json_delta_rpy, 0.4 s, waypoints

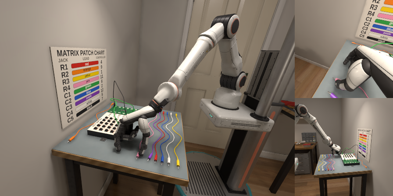R 640 416 22, 4 42 -90, 99 -13 -2, 48, tips 22 18 177, 21 112 178, 8 62 105, -14 57 94, -30 55 85. Base. Camera 587 861 413, 0 -94 -34, -100 -3 9

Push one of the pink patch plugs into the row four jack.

{"arm": {"position": {"x": 16.7, "y": -1.8, "z": 2.9}, "rotation": {"roll": -0.4, "pitch": -0.4, "yaw": -0.4}, "grip": 0.33, "thumb": {"thumb_x": -2.0, "thumb_y": 4.0, "thumb_z": -1.0}, "index": {"index_x": -0.3, "index_y": 1.1, "index_z": 0.2}, "middle": {"middle_x": 0.0, "middle_y": 0.8, "middle_z": 0.4}, "ring": {"ring_x": -0.1, "ring_y": 0.0, "ring_z": -0.2}, "little": {"little_x": 0.4, "little_y": -0.1, "little_z": 0.1}}, "base": {"forward": 0.0, "left": 0.1, "turn_left": 0.0}}
